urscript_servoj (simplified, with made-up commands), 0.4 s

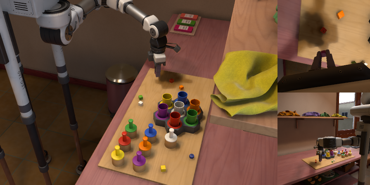R joints -90 94 98 121 91 81 121, 602 209 61, 1 1 -100, 47 -88 0, 16. Torso joints 662. Base. Camera 895 -938 888, -25 74 -62, 95 32 0
servoj([-1.5642, 1.6430, 1.7166, 2.1071, 1.5954, 1.4070, 2.1131])
rq_move(218)
set_torso([0.662])
set_base([0.000, 0.000, 0.0000])

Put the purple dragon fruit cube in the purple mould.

servoj([-1.3465, 1.6542, 1.6407, 2.1244, 1.5421, 1.4622, 2.0460])
rq_move(219)
set_torso([0.663])
set_base([0.000, 0.000, 0.0001])
